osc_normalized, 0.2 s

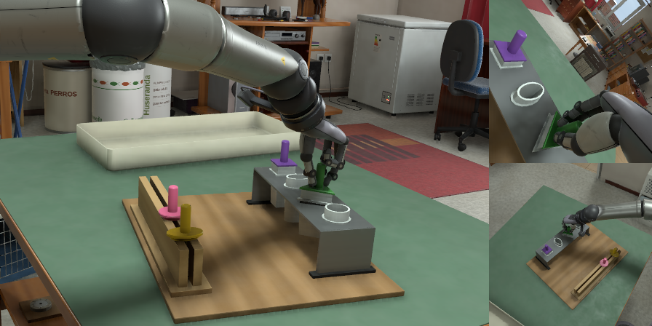R 653 -96 118, 3 4 -100, 96 28 4, 7, tips 13 29 105, 20 47 105, 5 50 105, -8 35 50. Base. Camera 223 -959 432, 32 90 -30, 95 -32 6

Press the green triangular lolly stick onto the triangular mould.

[0.000, 0.000, 0.000, 0.000, 0.000, 0.000, 0.82, -0.006, -0.032, 0.006, 0.005, 0.025, 0.007, 0.000, 0.026, 0.008, 0.000, 0.000, 0.000, 0.000, 0.000, 0.000]
